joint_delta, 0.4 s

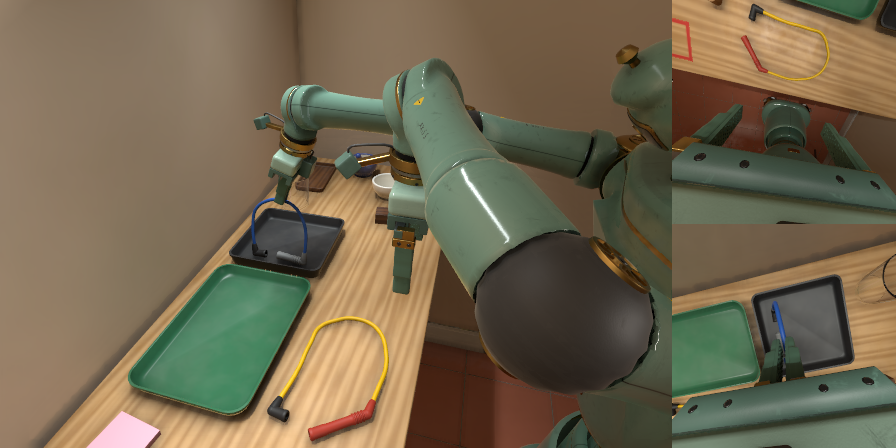R joints 113 4 -82 31 108 -102 58, 763 -139 160, 33 -3 -94, 0 -100 3, 6. L joints 144 32 -99 104 162 -115 109, 461 118 255, 0 0 -100, 0 -100 0, 110. Torso joints 185. Camera 411 604 617, 25 -80 -54, -96 -29 -1

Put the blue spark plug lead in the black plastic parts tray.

R460563493511468484454494
